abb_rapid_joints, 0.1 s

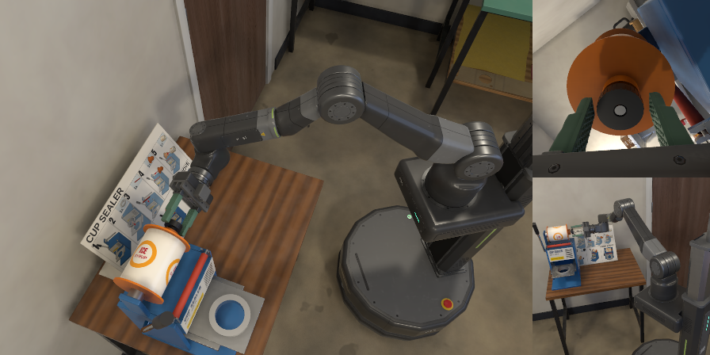R joints 13 68 40 96 71 9, 854 45 345, 54 84 0, -41 26 -88, 53. Torso joints 483. Base. Camera 743 548 1296, -12 -52 -84, -98 21 1
MoveAbsJ [12.6,68.4,39.8,96.4,71.2,9.4], vmax, fine, tool0;
g_MoveTo 52.9;
Set_torso [483.4];
Set_base [0.0,0.0,0.0];

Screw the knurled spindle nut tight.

MoveAbsJ [12.5,68.3,40.0,96.4,71.1,-18.1], vmax, fine, tool0;
